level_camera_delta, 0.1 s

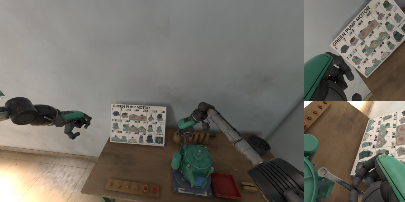R 193 543 437, 13 99 -6, -97 14 20, 0, tips 17 35 107, 19 54 108, 6 45 63, -10 43 56, -22 42 51. L -305 384 334, 0 100 0, -32 0 -95, 15, tips 17 -26 106, 18 -68 108, 6 -44 74, -10 -40 66, -21 -39 59. Base. Camera 755, 0 55 83, 100 0 0

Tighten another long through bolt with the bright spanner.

R506500499499510499501t500507496i501495497m500500500r500500500l501500501 L501500500500500500501t500500501i500500500m500500500r500500500l500500500 B500500500
